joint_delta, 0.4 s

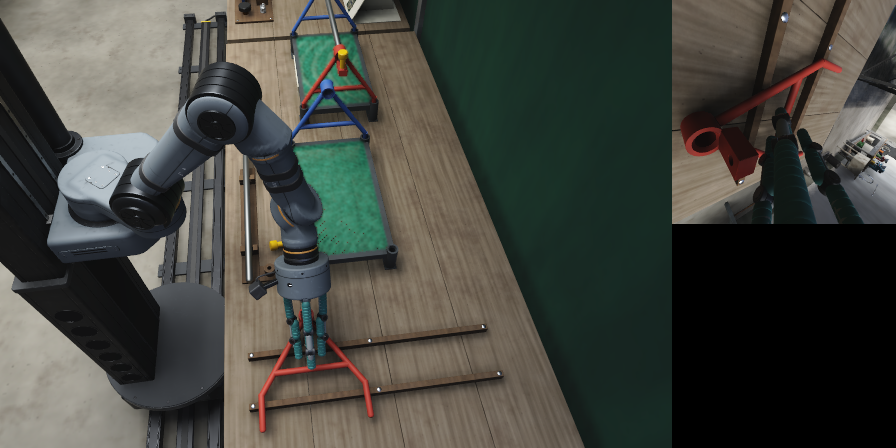R joints 38 -23 32 134 -96 42 -4, 441 -346 52, -1 -60 -80, 86 -42 30, 37. Torso joints 704. Base. Camera 431 -690 944, 9 58 -81, 99 -15 1

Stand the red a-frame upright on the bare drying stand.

R539472553487427489579491 B500500500
